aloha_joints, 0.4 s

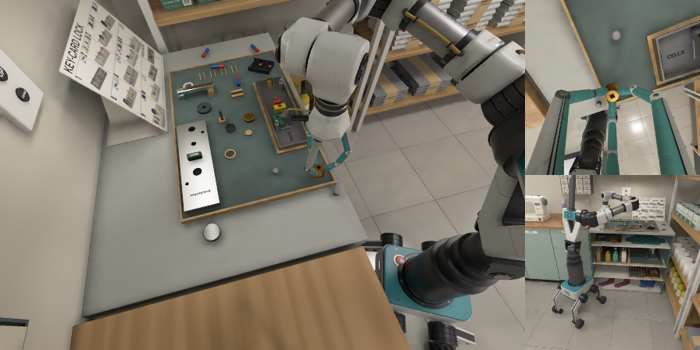R joints 121 38 -91 111 -73 95 6, 463 -68 919, 0 0 -100, -38 -92 0, 18, tips 0 -16 199, 13 8 200, -13 7 199. Torso joints 187. Base. Camera 476 307 1466, 19 -50 -84, -97 -24 -7
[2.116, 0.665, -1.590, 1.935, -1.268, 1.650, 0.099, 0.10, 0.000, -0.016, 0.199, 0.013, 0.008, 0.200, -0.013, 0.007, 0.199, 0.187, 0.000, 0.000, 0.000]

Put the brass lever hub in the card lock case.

[2.136, 0.715, -1.575, 1.894, -1.259, 1.699, 0.026, 0.02, 0.000, -0.007, 0.196, -0.003, 0.000, 0.194, 0.002, -0.001, 0.193, 0.188, 0.000, 0.000, 0.000]
